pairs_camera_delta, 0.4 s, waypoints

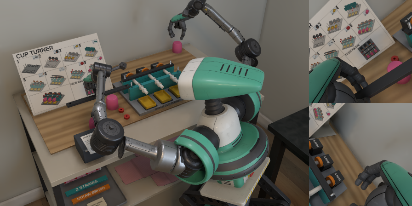R 113 -335 1743, 0 80 60, -83 -33 45, 35, tips 15 22 125, 24 72 126, 6 72 125, -10 40 66, -21 39 59. L -250 -44 1561, -2 77 64, 51 56 -65, 15, tips 15 -28 125, 23 -58 126, 7 -59 125, -10 -43 55, -22 -42 51. Base. Camera 1064, -1 -80 -61

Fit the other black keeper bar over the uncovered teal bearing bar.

R: position x=+0 y=+0 z=+0 grip=+1 thumb thumb_x=+0 thumb_y=+0 thumb_z=+0 index index_x=+0 index_y=+0 index_z=+0 middle middle_x=+0 middle_y=+0 middle_z=+0 little little_x=-1 little_y=+0 little_z=-1 | L: position x=+131 y=-76 z=+70 rotation rx=+0.0 ry=-0.4 rz=-0.3 grip=-15 thumb thumb_x=+2 thumb_y=-16 thumb_z=-4 index index_x=-1 index_y=+8 index_z=-3 middle middle_x=-1 middle_y=+6 middle_z=-2 ring ring_x=+0 ring_y=+0 ring_z=+0 little little_x=+0 little_y=+0 little_z=+0 | base forward=+0 left=+0 turn_left=+0.0
